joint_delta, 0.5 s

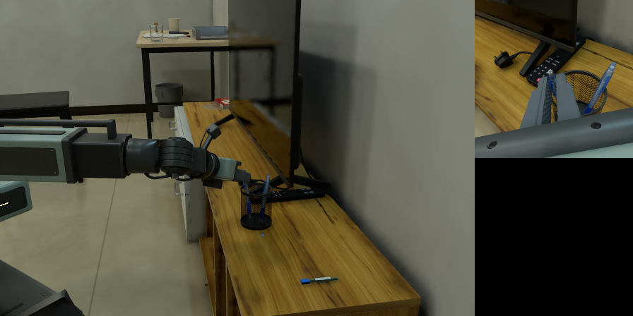R joints -31 81 58 -61 99, 574 537 127, 4 89 -46, 99 2 12, 10. Torso joints 173. Camera 1174 -338 551, -54 77 -33, 82 57 0

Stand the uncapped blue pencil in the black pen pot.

R501499500500500514
